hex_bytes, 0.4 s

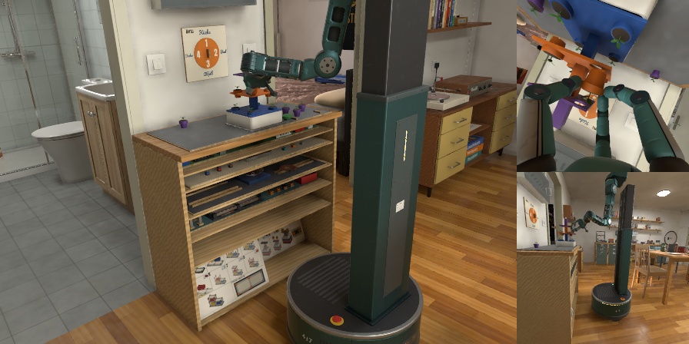R -50 294 1705, -35 48 80, -93 -4 -38, 25, tips 0 -44 153, 9 5 151, -6 4 150. Base. Camera 1307, -2 37 93, 100 4 0

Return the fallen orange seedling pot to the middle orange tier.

7A17F48CD7E47C682BEEF800800800800800800800800800800800800
